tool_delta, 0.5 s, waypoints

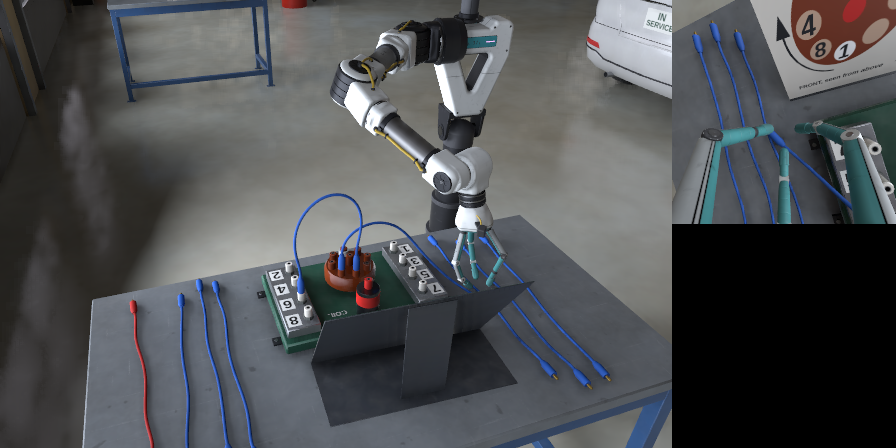R 339 836 1047, 16 98 -16, -85 21 48, 38, tips 0 -25 199, 22 13 199, -22 13 199. Base. Camera 935, 0 54 84, 100 1 0

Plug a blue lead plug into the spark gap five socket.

R474534504560519537499t500499500i500500500m501500500 B500500500
